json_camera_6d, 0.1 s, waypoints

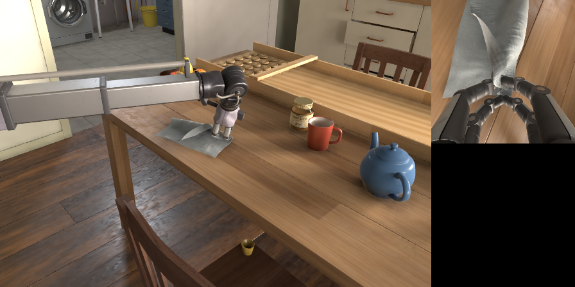R 24 -37 1253, -11 54 83, 35 -76 54, 0, tips 17 -9 146, 18 4 142, -18 5 146, -18 -4 146. Camera 1423, 0 -86 -52
{"arm": {"position": [0.024, -0.037, 1.253], "rotation": [-0.930, -0.351, 0.111, 0.352, -0.763, 0.542], "gripper": 0.000, "thumb": [0.017, -0.009, 0.146], "index": [0.018, 0.004, 0.142], "middle": [-0.018, 0.005, 0.146], "ring": [-0.018, -0.004, 0.146]}}

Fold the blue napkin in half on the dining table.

{"arm": {"position": [0.024, -0.013, 1.255], "rotation": [-0.914, -0.284, 0.290, 0.404, -0.573, 0.713], "gripper": 0.000, "thumb": [0.018, 0.024, 0.123], "index": [0.018, -0.035, 0.112], "middle": [-0.018, -0.040, 0.107], "ring": [-0.018, 0.040, 0.107]}}
